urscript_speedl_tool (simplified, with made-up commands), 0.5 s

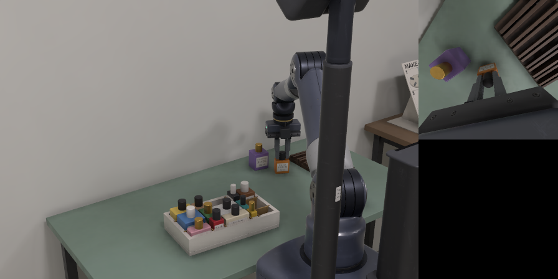R 233 834 1802, 0 100 0, 100 0 10, 22. Base. Camera 899, -1 39 92, 100 2 0

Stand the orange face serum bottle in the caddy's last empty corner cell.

speedl(in_tool([-0.006, -0.002, -0.031, 0.00, 0.00, 0.00]), a=5)
rq_move(255)
set_base([0.000, 0.000, 0.000])
